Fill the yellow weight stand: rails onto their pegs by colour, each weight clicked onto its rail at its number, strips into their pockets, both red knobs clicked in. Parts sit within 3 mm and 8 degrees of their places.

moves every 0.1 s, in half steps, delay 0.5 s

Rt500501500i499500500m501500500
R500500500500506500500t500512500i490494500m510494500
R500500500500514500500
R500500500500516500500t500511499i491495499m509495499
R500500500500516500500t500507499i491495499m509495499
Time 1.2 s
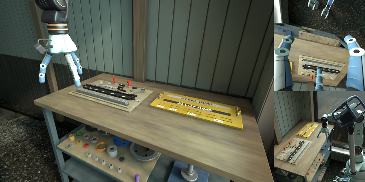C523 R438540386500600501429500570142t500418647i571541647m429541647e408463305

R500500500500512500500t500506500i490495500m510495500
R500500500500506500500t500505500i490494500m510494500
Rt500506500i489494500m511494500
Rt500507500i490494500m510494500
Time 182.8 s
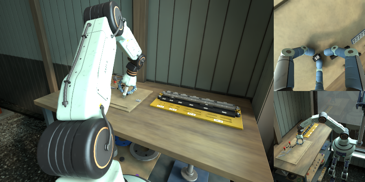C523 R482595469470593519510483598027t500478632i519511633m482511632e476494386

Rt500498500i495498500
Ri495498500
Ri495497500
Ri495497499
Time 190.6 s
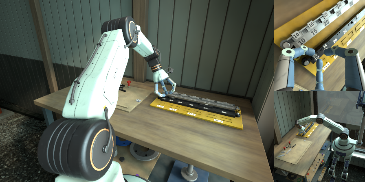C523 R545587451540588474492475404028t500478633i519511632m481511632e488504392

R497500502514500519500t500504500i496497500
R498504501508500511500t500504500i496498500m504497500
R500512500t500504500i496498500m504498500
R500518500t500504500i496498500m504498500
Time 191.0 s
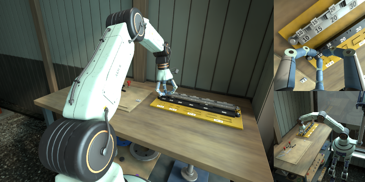C523 R543587452514599491497492400019t500483633i515509632m485509632e493498386

R500518500t500504500i496498500m504498500
R500516500t500505500i496497500m504498500
R500522497i496498500
R500528497t500499501i496498501m503498501
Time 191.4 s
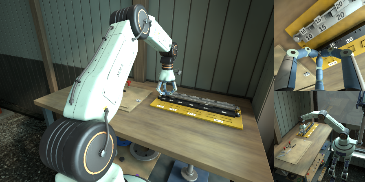C523 R542587453502600501497501400009t500488633i511506633m489506632e496496383

R500534497m503498501
R500538497t500501499i498499499m502499499
R500542500t500505498i495498497m505498497
R500542500t500507497i492496495m507497495
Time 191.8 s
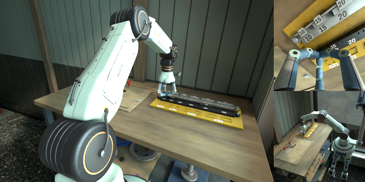C523 R542589453502600501497501400001t500492632i507504632m493505632e497497384

R500540500
hold
hold
R500518497
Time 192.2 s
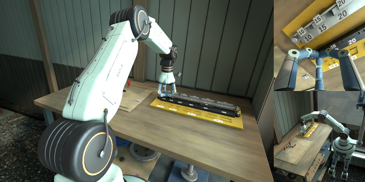C523 R542590452502600502497502400000t500491631i507503631m494503630e497497384

R496496501497500502500
R472474513501490502500
R441456528508478501500
R415466543512470499500t500501498i497499497m502499497
R399486552514464499500t500493500i506504500m494503500
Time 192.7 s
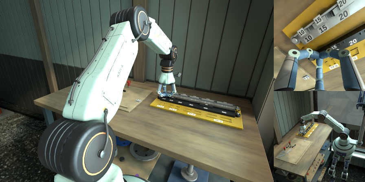C523 R542590453502600502497502400000t500492629i506503629m494503629e497498384

R393498557516462498500t500487502i512507501m489507502
R392500555515460497500t500488502m489507502
R392500555516460495500t500492501m492505502
R392500555516462495500
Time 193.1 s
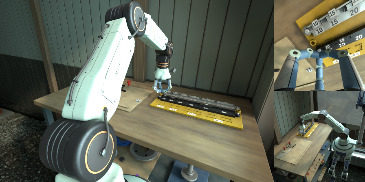C523 R533584457501600505508505400000t500493631i506503631m494503631e493495383

R393500554515462494500
R396502554517462493500
R401506551517464493500
R413510544514470492500
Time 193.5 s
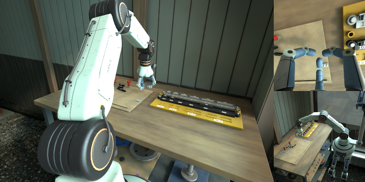C523 R509583469500599516538515409021t500481633i516509632m484509632e481492383

R437518532509478496500
R464522519506486498500
R484516509
hold
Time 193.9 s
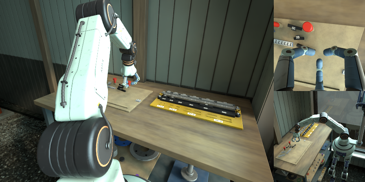C523 R488583480499596527560522423026t500479633i518510632m482511632e471492384

hold
hold
hold
hold
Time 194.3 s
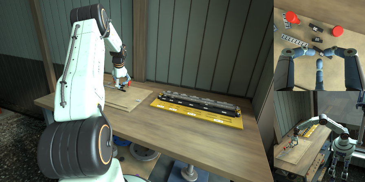C523 R473587488498594534574524437026t500479633i518510632m482511633e465495387

hold
hold
R501498502
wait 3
R494502505t500506500i496498500m504497500
R487504512502500499500
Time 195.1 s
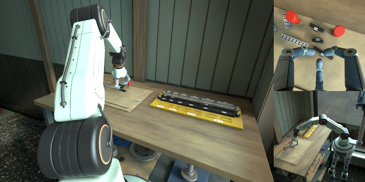C523 R473588488498594534574524437026t500479633i518510632m482511633e465496387

R483504517m504497500
R483504517t500504500i496498500m504498500
R485504516t500504500i496498500m504498500
R485504516t500504500i496498500m505498500
